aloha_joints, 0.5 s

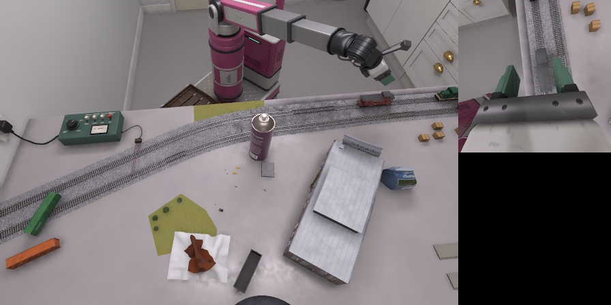R joints -73 107 169 182 43 -81 121, 94 915 162, -54 54 -65, 71 71 0, 61. Camera 1014 952 832, -38 -34 -86, -64 77 -2
[-1.270, 1.869, 0.169, 0.182, 0.753, -1.416, 2.112, 0.65]

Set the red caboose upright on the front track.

done
